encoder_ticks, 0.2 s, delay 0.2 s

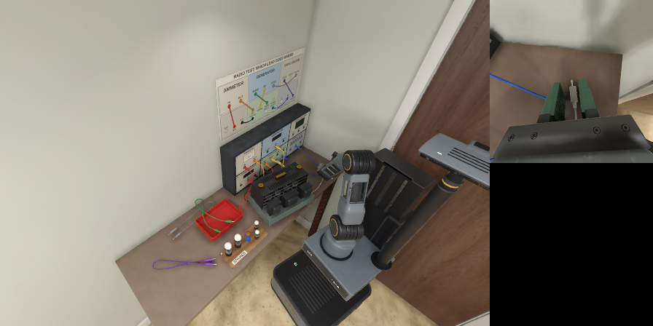R joints 118 14 135 48 -32 153, -222 -366 36, -70 -47 -54, -56 83 -1, 25. Torso joints 365. Base. Camera 758 255 1039, -39 -62 -68, -85 52 1
3396,2202,3582,2591,1687,3789,25,365,0,0,2048

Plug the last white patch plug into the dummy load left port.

3395,2225,3581,2572,1673,3816,25,365,0,0,2048
